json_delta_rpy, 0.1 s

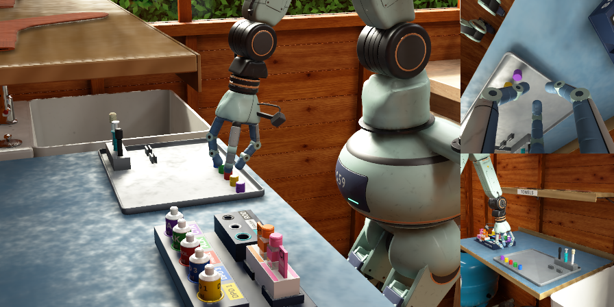R 365 44 79, 20 1 -98, 96 19 20, 31, tips 0 -23 146, 20 12 147, -21 12 147. Base. Camera 718 1226 512, -27 -91 -32, -96 29 -1

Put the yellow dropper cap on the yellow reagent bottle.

{"arm": {"position": {"x": -7.2, "y": -14.8, "z": -3.6}, "rotation": {"roll": 0.3, "pitch": -0.2, "yaw": -2.6}}}
